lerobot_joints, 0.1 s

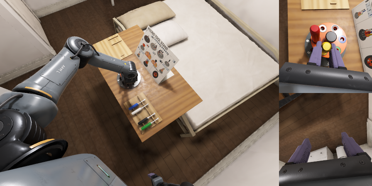R joints 43 49 -120 123 -36 -43 -1, 63 -173 171, -20 15 -97, -60 -80 0, 80. L joints 69 36 -121 74 -49 -45 8, 528 414 187, 36 53 -76, 82 -57 0, 23. Torso joints 747. Base. Camera 204 34 1014, 29 22 -93, 61 -79 0
{"right_j1.pos": 43.2, "right_j2.pos": 49.3, "right_j3.pos": -120.3, "right_j4.pos": 123.0, "right_j5.pos": -36.3, "right_j6.pos": -43.5, "right_j7.pos": -1.3, "right_grip.pos": 85, "left_j1.pos": 68.8, "left_j2.pos": 35.8, "left_j3.pos": -120.9, "left_j4.pos": 73.5, "left_j5.pos": -49.4, "left_j6.pos": -45.3, "left_j7.pos": 8.3, "left_grip.pos": 24, "t1.pos": 747.3, "forward.pos": 0.0, "left.pos": 0.0, "turn_left.pos": 0.0}

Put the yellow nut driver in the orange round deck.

{"right_j1.pos": 43.2, "right_j2.pos": 49.3, "right_j3.pos": -120.3, "right_j4.pos": 123.0, "right_j5.pos": -36.3, "right_j6.pos": -43.5, "right_j7.pos": -1.3, "right_grip.pos": 85, "left_j1.pos": 68.8, "left_j2.pos": 35.8, "left_j3.pos": -120.9, "left_j4.pos": 73.5, "left_j5.pos": -49.5, "left_j6.pos": -45.3, "left_j7.pos": 8.3, "left_grip.pos": 36, "t1.pos": 747.3, "forward.pos": 0.3, "left.pos": 0.1, "turn_left.pos": 0.0}
